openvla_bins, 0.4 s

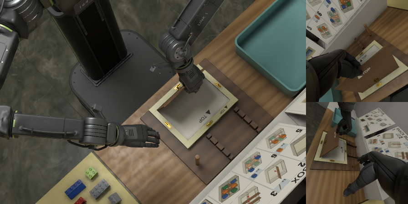R -40 104 1291, 11 33 94, 98 -18 -5, 81, tips 13 -10 103, 18 89 104, 3 90 105, -11 90 102, -24 88 86. L 105 -50 1393, -6 14 99, -69 -72 6, 0, tips 13 -33 105, 20 -45 105, 5 -45 105, -8 -36 47, -18 -35 43. Base. Camera 1457, -10 -34 -94

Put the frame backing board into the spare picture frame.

128 128 128 128 128 128 255 128 128 128 128 128 128 128 128 128 128 128 128 128 128 128 141 141 134 128 128 128 12 127 137 130 129 124 129 128 124 129 128 128 128 128 128 128 128 128 128
